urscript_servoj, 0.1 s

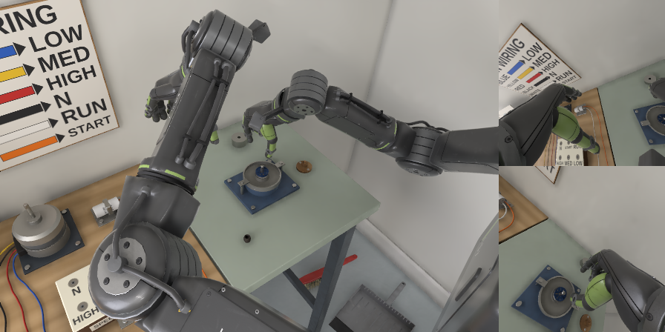R joints 41 23 -34 104 16 -97 44, 550 -173 109, 2 -1 -100, 98 -18 2, 31, tips 15 15 124, 15 78 125, 6 44 70, -10 40 62, -22 39 55. L joints 83 9 -63 82 44 -98 59, 578 -6 260, 0 0 -100, -100 0 0, 96, tips 15 12 123, 21 -106 124, 4 -106 125, -13 -107 122, -28 -104 102. Torso joints 430. Base. Camera 152 336 693, 45 -54 -71, -76 -65 0
servoj([0.7193, 0.4090, -0.5884, 1.8178, 0.2803, -1.6949, 0.7644]) # right
rq_move(172) # right
set_thumb([0.015, 0.015, 0.124]) # right
set_index([0.015, 0.078, 0.125]) # right
set_middle([0.006, 0.044, 0.070]) # right
set_ring([-0.010, 0.040, 0.062]) # right
set_little([-0.022, 0.039, 0.055]) # right
servoj([1.4480, 0.1582, -1.0981, 1.4282, 0.7685, -1.7022, 1.0257]) # left
rq_move(0) # left
set_thumb([0.015, 0.012, 0.123]) # left
set_index([0.021, -0.106, 0.124]) # left
set_middle([0.004, -0.106, 0.125]) # left
set_ring([-0.013, -0.107, 0.122]) # left
set_little([-0.028, -0.104, 0.102]) # left
set_torso([0.430])
set_base([0.000, 0.000, 0.0000])

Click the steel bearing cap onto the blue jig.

servoj([0.7801, 0.3969, -0.5670, 1.6324, 0.2964, -1.5985, 0.7082]) # right
rq_move(173) # right
set_thumb([0.015, 0.014, 0.124]) # right
set_middle([0.006, 0.044, 0.074]) # right
set_ring([-0.010, 0.040, 0.065]) # right
set_little([-0.021, 0.039, 0.057]) # right
set_base([0.000, 0.000, 0.0001])
